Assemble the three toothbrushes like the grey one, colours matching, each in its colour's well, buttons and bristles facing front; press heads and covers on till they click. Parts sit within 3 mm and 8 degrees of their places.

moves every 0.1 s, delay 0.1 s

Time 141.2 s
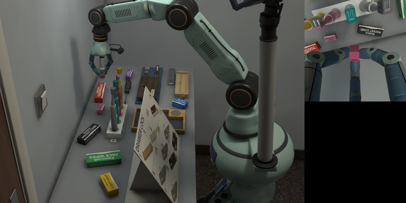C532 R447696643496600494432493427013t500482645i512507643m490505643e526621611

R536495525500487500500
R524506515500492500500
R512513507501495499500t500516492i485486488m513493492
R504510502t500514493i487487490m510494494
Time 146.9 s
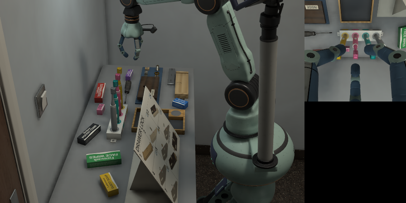C532 R476682649500600500444500417038t500473647i523513647m477514646e549606604

hold
hold
hold
hold
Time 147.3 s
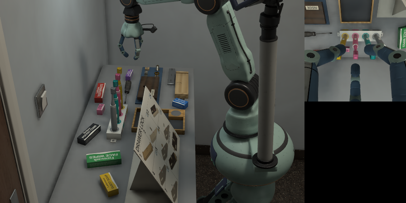C532 R476682649500600500444500417038t500473647i523513647m477514646e548607604

hold
hold
hold
hold
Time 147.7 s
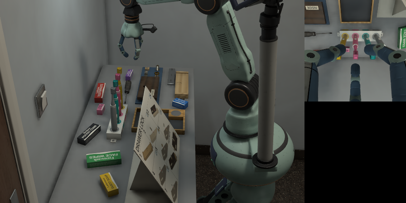C532 R476682649500600500444500417038t500473647i523513647m477514646e548607604

hold
hold
hold
hold
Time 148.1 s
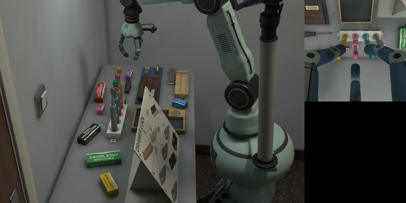C532 R476682649500600500444500417038t500473647i523513647m477514646e548607604

done
